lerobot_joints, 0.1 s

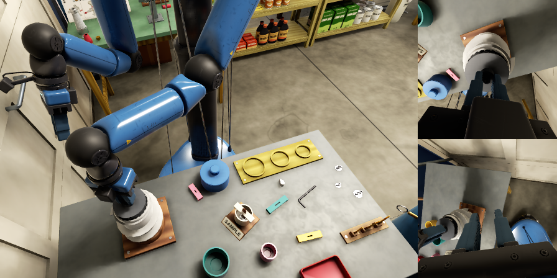R joints 14 -7 143 0 -112 -146, 404 -298 1135, 41 -11 -91, -70 -68 -24, 27. L joints -37 37 65 0 -102 30, 534 -124 1037, 0 0 -100, -12 -99 0, 19. Torso joints 831. Base. Camera 779 124 1620, -60 -6 -80, -6 100 -3
{"right_j1.pos": 14.3, "right_j2.pos": -6.6, "right_j3.pos": 143.4, "right_j4.pos": -0.1, "right_j5.pos": -111.6, "right_j6.pos": -145.9, "right_grip.pos": 29, "left_j1.pos": -36.8, "left_j2.pos": 37.2, "left_j3.pos": 65.0, "left_j4.pos": 0.0, "left_j5.pos": -102.3, "left_j6.pos": 29.9, "left_grip.pos": 20, "t1.pos": 831.4, "forward.pos": 0.0, "left.pos": 0.0, "turn_left.pos": 0.0}

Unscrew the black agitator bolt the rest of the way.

{"right_j1.pos": 14.3, "right_j2.pos": -6.6, "right_j3.pos": 143.4, "right_j4.pos": -0.1, "right_j5.pos": -111.6, "right_j6.pos": -145.9, "right_grip.pos": 29, "left_j1.pos": -36.8, "left_j2.pos": 37.3, "left_j3.pos": 64.9, "left_j4.pos": -0.1, "left_j5.pos": -102.2, "left_j6.pos": 0.9, "left_grip.pos": 20, "t1.pos": 831.4, "forward.pos": 0.0, "left.pos": 0.0, "turn_left.pos": 0.0}
